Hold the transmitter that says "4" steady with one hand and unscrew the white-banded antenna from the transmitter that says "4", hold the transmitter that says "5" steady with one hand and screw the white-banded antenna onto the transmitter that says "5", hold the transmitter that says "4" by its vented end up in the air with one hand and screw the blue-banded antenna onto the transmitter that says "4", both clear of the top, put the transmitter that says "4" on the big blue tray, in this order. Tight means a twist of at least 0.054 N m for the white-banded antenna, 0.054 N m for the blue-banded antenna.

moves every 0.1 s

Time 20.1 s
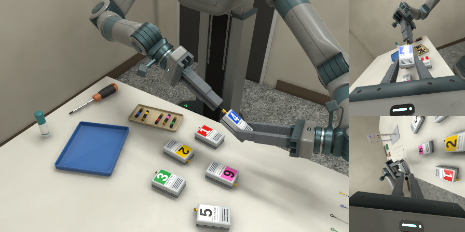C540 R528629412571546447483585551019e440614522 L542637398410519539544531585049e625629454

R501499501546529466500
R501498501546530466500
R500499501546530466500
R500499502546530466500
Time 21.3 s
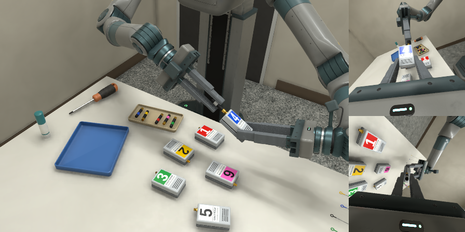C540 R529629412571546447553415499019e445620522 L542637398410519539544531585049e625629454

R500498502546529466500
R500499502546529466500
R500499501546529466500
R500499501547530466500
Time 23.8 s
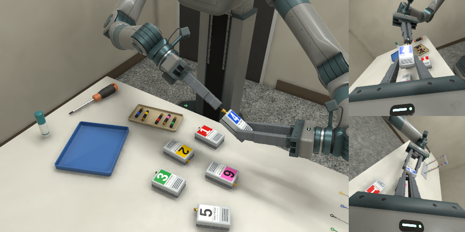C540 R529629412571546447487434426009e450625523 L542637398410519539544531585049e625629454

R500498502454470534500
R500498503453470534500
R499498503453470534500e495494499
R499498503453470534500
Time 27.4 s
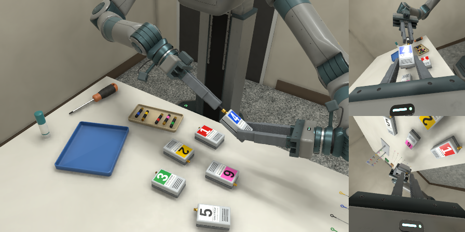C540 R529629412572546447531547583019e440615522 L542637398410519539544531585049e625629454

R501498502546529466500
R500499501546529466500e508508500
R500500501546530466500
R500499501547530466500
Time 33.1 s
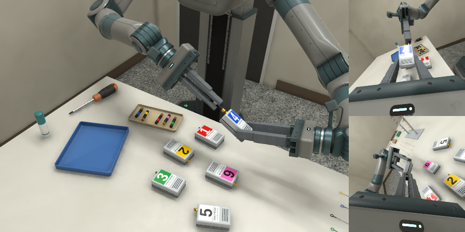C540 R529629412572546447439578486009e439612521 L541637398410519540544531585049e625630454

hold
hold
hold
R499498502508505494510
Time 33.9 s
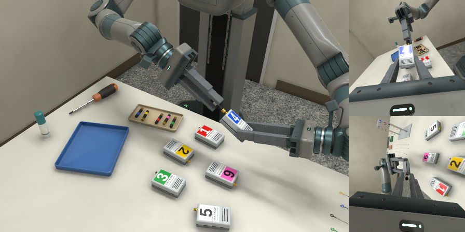C540 R528629412572546447464589528019e439612521 L542637398410519539544531585049e625629454

R501499502546530466500
R500499502546530466500
R500499502546530466500
R500499501546529466500
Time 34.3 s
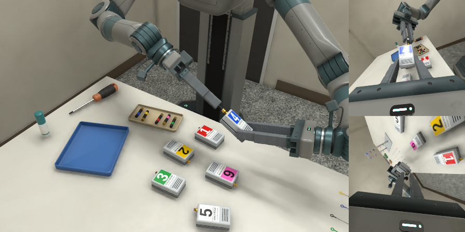C540 R528629412571546447518561577019e440614522 L542637398410519539544531585049e625629454

R500499501546529466500
R501499501546530466500
R501499502546530466500
R501498502546530466500
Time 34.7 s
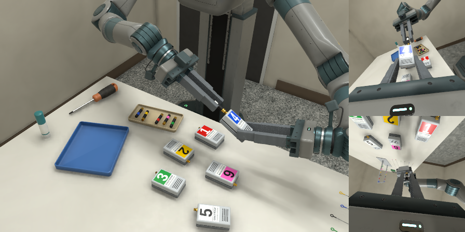C540 R529629412571546447561496579019e441616522 L542637398410519539544531585049e625629454

R500498501546529466500
R500498501546529466500
R500499501547530466500
R500499502547530466500
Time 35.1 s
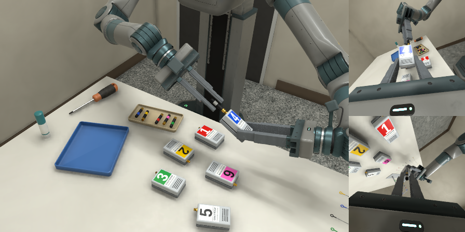C540 R529629412572546447567433532019e443618522 L542637398410519539544531585049e625629454

R500499502546530466500e510509500
R500499502546530466500
R500499501546530466500
R500499501546530466500
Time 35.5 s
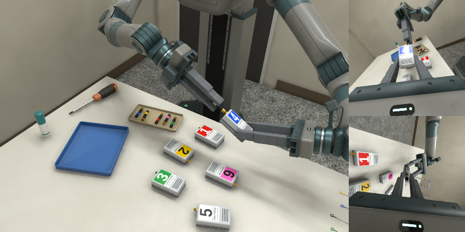C540 R529629412571546447531411466019e446621523 L542637398410519539544531585049e625629454

R500499502546529466500
R501498502546529466500
R500498502547529466500
R500499502547530466500
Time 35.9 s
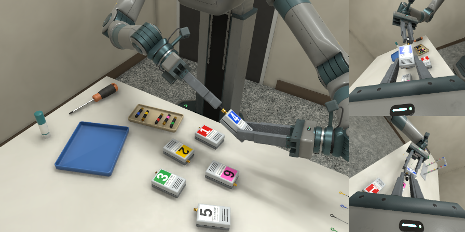C540 R529629412572545447483438424019e449624523 L542637398410519539544531585049e625629454

R500499501545529467500
R501499502538524472500
R500499501529519479500
R500499501517511488500
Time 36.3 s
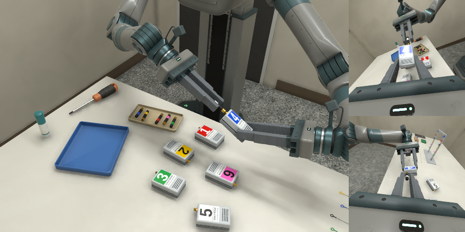C540 R529629412571546447442496419019e452627523 L542637398410519539544531585049e625629454

R500498501508505494500
hold
hold
hold
R500499502499500501482
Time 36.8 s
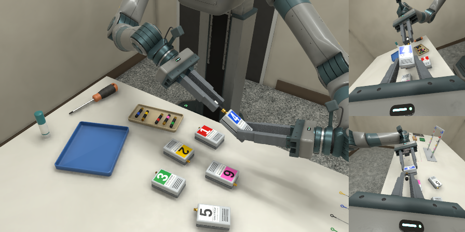C540 R529629412572546447440501420019e453627523 L542637398410519539544531585049e625629454

hold
R499499502500500500500
hold
hold
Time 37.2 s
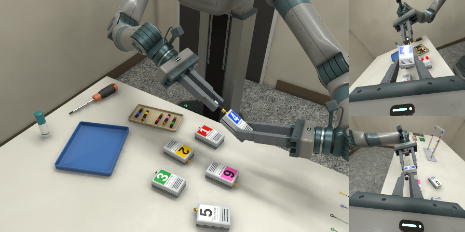C540 R529629412571546447440501420009e452627523 L542637398410519539544531585049e625629454

hold
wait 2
R500498502495497503500
R500498502488492509500
R500498502477486517500
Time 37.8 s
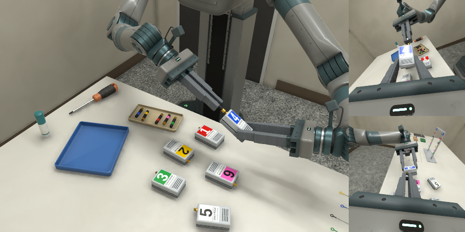C540 R529629412572546447443494418009e452627523 L542637398410519539544531585049e625629454

R500498502466479525500
R500498502458473531500
R500498502454471533500
R500498502454470534500
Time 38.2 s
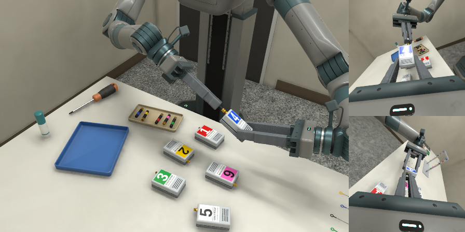C540 R529629412571546447480441422009e448624523 L542637398410519540544531585049e625629454

R499498502453471534500
R499498502454470534500e495493498
R499499503453470534500
R500498503454470534500
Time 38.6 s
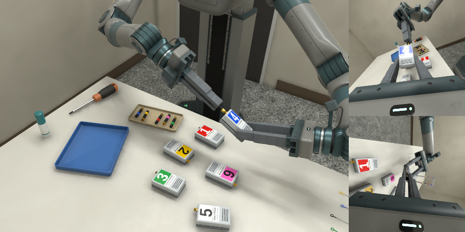C540 R528629412571546447528412462009e446621523 L542637398410519540544531585049e625630454

R500498503454470534500
R499498502454470534500
R499498502453470534500
R499499503454470534500
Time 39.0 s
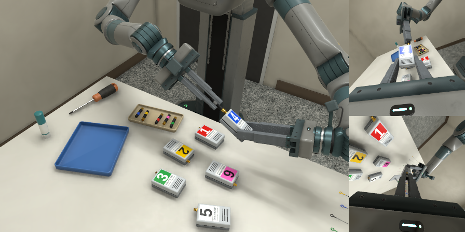C540 R528629412571546447568436536009e443618522 L542637398410519540544531585049e625630454

R499499503454470534500
R499498503454470534500
R499498503454470534500
R499498503454470534500
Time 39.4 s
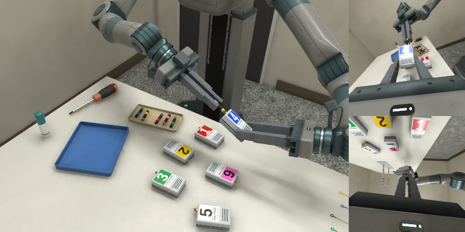C540 R528629412572545447563491577009e441616522 L541637398410519540544531585049e625630454

R499498503454470534500
R499499503453470534500
R498499502453470534500
R498498502453470534500
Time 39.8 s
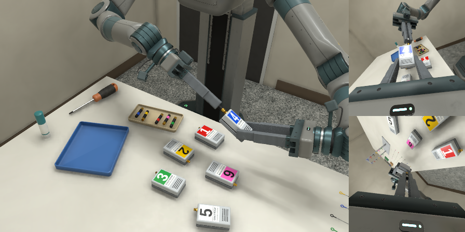C540 R529629412572545447515565575009e440614522 L541637398410519540544531585049e625630454

R498498502454471534500
R499498502454471534500
R499499502454471534500
R500499502458473531500
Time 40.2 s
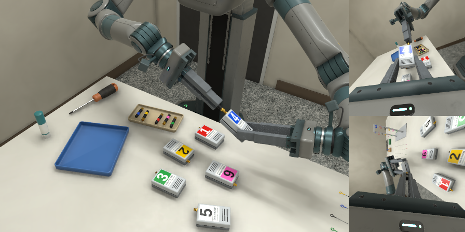C540 R528628413572546447461589524009e439612522 L542637398410519539544531585049e625630454

R500499502465478525500
R500498502476485517500
hold
R500498501495497504500
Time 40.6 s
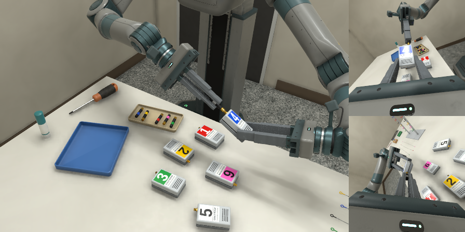C540 R528629413572546447440579486009e438612522 L542637398410519539544531585049e625630454

R500499501
R500499502500500500500
R500499502
R497497504 L504501500501500497500
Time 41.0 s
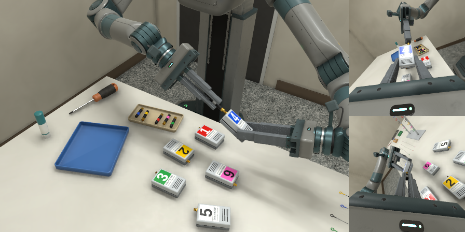C540 R528629413572546447439577484009e438612522 L542637398410519540544530585049e625630454

R493494507 L512507497502499491500
R487490511 L523516492502498483500
R481486516 L534524487503498476500
R478485518 L541530483503497471500
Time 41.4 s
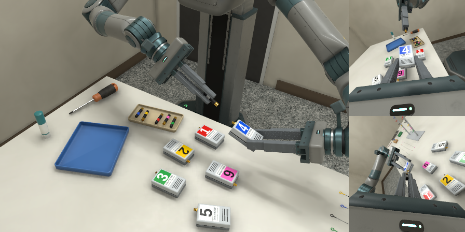C540 R524626415571546447439577484009e434611524 L549643395414533539547520586049e628624452

R480486517 L545532481502496469500
R485490512 L541529483500496472500
R492493507 L533522486499497478500
L522514492499498486500
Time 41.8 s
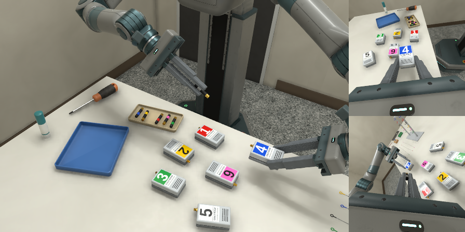C540 R518622420572546447439577484009e428610527 L564654388429561536547502588049e630614448

R500498502 L511506497
hold
hold
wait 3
L499498501
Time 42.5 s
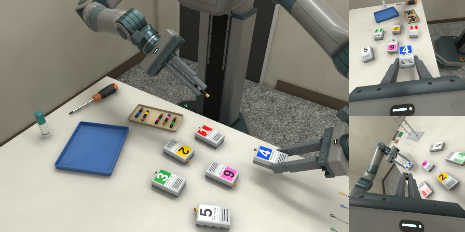C540 R518622420572546447439577484009e428610527 L566656387432564535546500589049e630613447

hold
L499498502
hold
hold
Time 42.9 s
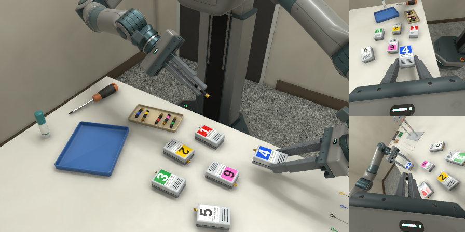C540 R518622420572546447439577484009e428610527 L565656387432564535546500589049e630613447

hold
L500506502
L499515502
L499524502
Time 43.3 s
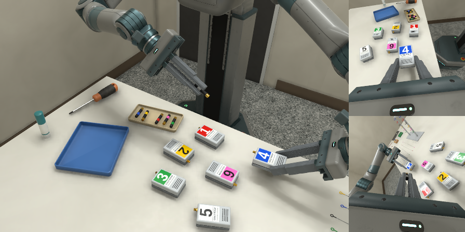C540 R518622420572546447439577484009e428610527 L565658387431564535546501589049e629614447

L500528502
L500525502
L500518502
L500508502
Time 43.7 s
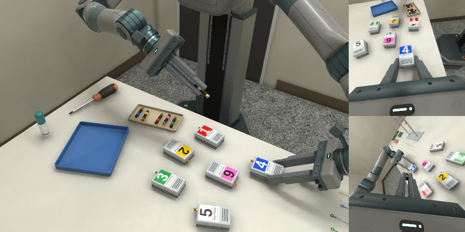C540 R518622420572546447439577484009e428610527 L565668387431564535546500589049e627618448

L500503502500500499521
hold
hold
hold
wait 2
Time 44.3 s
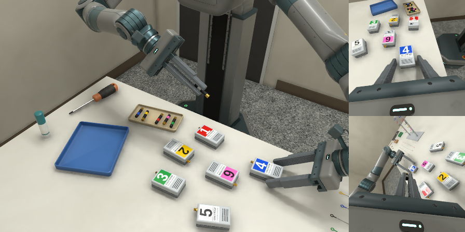C540 R518622420572546447439577484009e428610527 L565668387432564536546500589070e626618447

L501488502
L501477501
L499464496500499499500
L493460490500497498500
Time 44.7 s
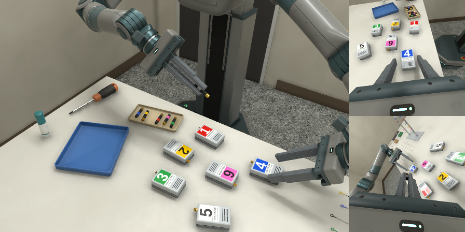C540 R518622420572546447439577484009e428610527 L565660386432564535546500589070e627616447

L480469478500493496500
L467483469499490494500
L457495463499488494500
L455498461498488494505
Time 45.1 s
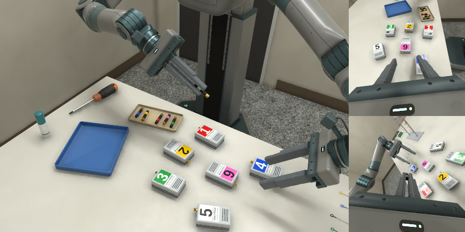C540 R518622420572546447439577484009e428610527 L554655375433569527535497594074e619612441

L454499460498488494500
L455499460497488494500
L457499462496489494500
L460499465496490495500
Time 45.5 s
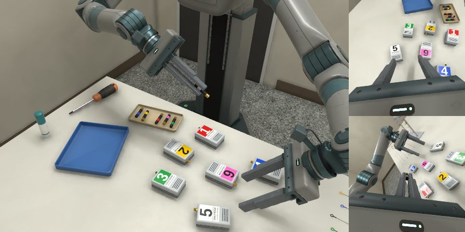C540 R518622420572546447439577484009e428610527 L540655362435574518523497597075e602609434

L468499472496492496500
L477499480497494497500
L488499490
L495499497
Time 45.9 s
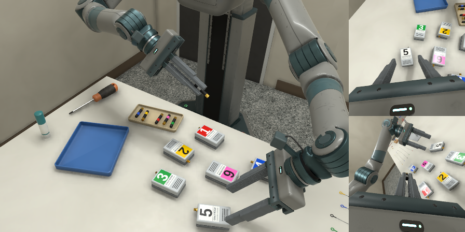C540 R518622420572546447439577484009e428610527 L530655353436576511516499599075e591605430

L499499501499499500500
L500499502
hold
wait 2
L501498502
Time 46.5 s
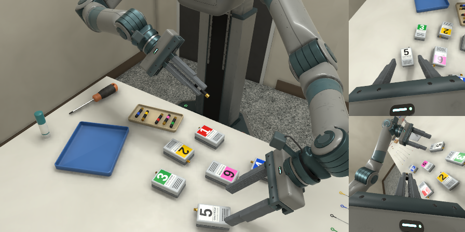C540 R518622420572546447439577484009e428610527 L530655353436577510515500599075e591606431

hold
hold
hold
L498506504
L495515504
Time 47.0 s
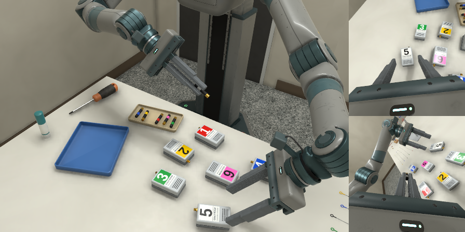C540 R518622420572546447439577484009e428610527 L530655353436577509515500599075e591606431

L492525504
L491529504
L492527504
L495521503
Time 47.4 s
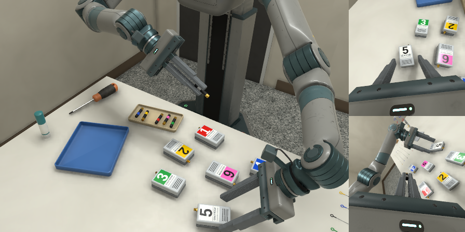C540 R518622420572546447439577484009e428610527 L527665354436576510515500599075e587609431

L497511503
hold
hold
hold
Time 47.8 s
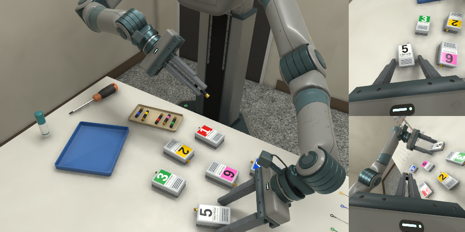C540 R518622420572546447439577484009e428610527 L526669354436576510515500599075e585610431

hold
L500498502500500500460
L500498503500500500460
L500498503500500500460
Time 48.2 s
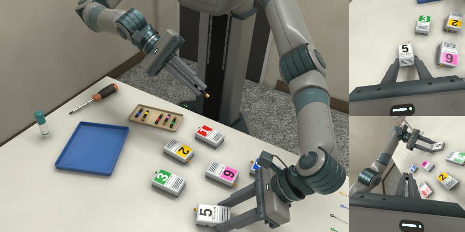C540 R518622420572546447439577484009e428610527 L526669354436576510515500599049e585610431

L500498503500500500490
L501498503500500500490
L500498503500500500490
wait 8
L500488504
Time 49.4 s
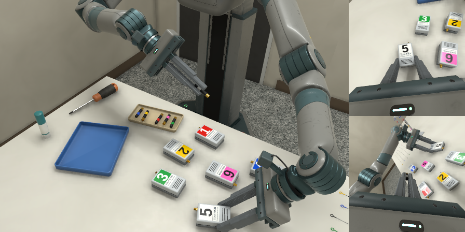C540 R518622420572546447439577484009e428610527 L526669354436576510515500599049e585610431

L500477505e508494499
L501462507500501501500e514491499
L503454512500503503500e517490499
L508456526499509508500
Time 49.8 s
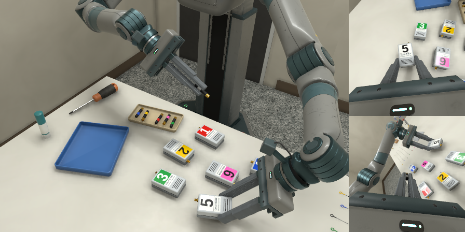C540 R518622420572546447439577484009e428610527 L527660355436576510515500599049e591608431

L512465542499515513500
L517474554500518517500
L519477558501519519500
L520478559501518519500
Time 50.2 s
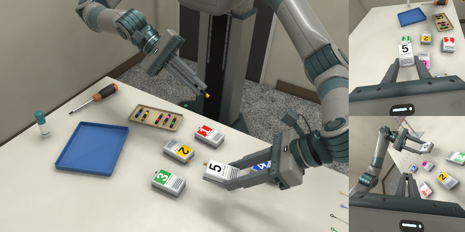C540 R518622420572546447439577484009e428610527 L531649369428567520531505595049e607614437

L519479559502517519500
L519480557503515519500
R501500501 L518481552503513518500
R505502498 L515485542503510514500
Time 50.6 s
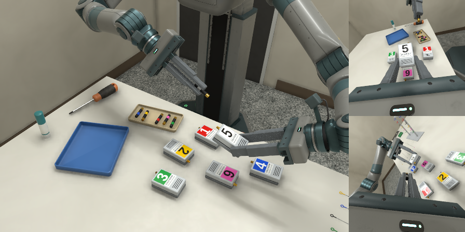C540 R518622420572546447439577484009e428610527 L539641391420547538548513587049e620621446

R511506495 L511488531503507510500
R515508492 L506493518502504506500
R517510490
R515510489
